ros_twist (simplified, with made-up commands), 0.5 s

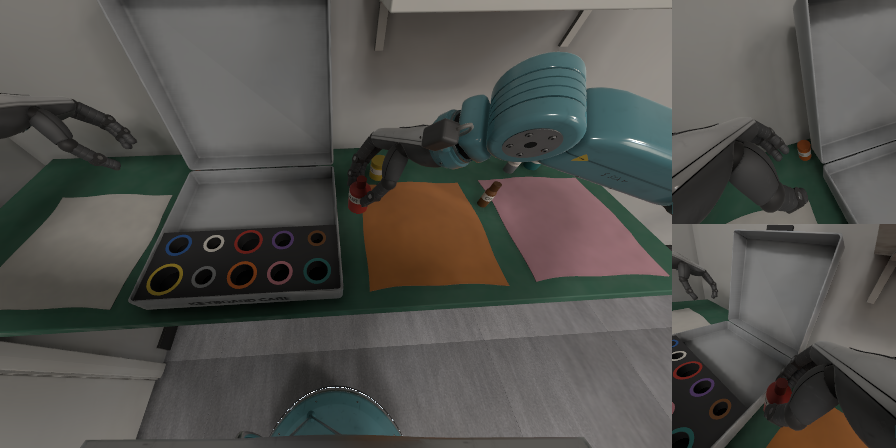R 501 -42 107, -16 47 -87, 95 32 0, 29, tips 15 23 124, 21 67 125, 4 68 125. L 583 393 122, 8 -49 -87, -99 -17 0, 53, tips 15 -13 124, 21 -81 125, 4 -81 126. Base. Camera 235 0 373, 59 0 -81, 0 -100 0

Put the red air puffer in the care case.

right_twist: {linear: {x: -0.064, y: 0.187, z: 0.008}, angular: {x: 0.01, y: 0.00, z: 0.33}}
right_gripper: {position: 0.014}
right_thumb: {thumb_x: 0.000, thumb_y: 0.000, thumb_z: 0.000}
right_index: {index_x: 0.000, index_y: 0.000, index_z: 0.000}
right_middle: {middle_x: 0.000, middle_y: 0.000, middle_z: 0.000}
left_twist: {linear: {x: 0.000, y: 0.000, z: 0.000}, angular: {x: 0.00, y: 0.00, z: 0.00}}
left_gripper: {position: 0.054}
left_thumb: {thumb_x: 0.000, thumb_y: 0.000, thumb_z: 0.000}
left_index: {index_x: 0.000, index_y: 0.000, index_z: 0.000}
left_middle: {middle_x: 0.000, middle_y: 0.000, middle_z: 0.000}
cmd_vel: {linear: {x: 0.000, y: 0.000}, angular: {z: 0.000}}
